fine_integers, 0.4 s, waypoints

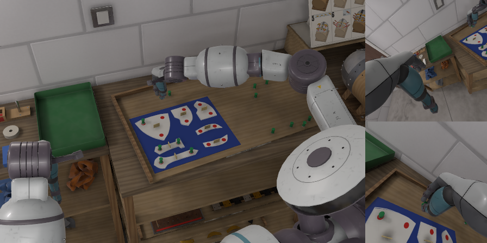R 959 54 91, 4 -1 -100, 99 -11 4, 4, tips 21 44 153, 33 70 155, 9 69 154. L 561 562 310, 0 0 -100, -100 0 0, 119, tips 21 14 152, 30 -130 154, 6 -130 154. Base. Camera -179 544 1221, 61 -32 -72, -45 -89 1
95872,5368,9086,23176,20668,415,431,2126,4446,15306,3349,6984,15489,872,6851,15441,56096,56226,30960,22208,-22209,4,11900,2137,1354,15193,2990,-12960,15359,576,-13011,15448,0,0,0

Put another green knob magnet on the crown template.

84078,10988,8487,22631,21299,332,111,2194,4642,15255,3304,6806,15429,871,6804,15416,56104,56260,30983,22217,-22204,-6,11900,2136,1351,15194,2990,-12957,15361,575,-13008,15449,15,-8,0
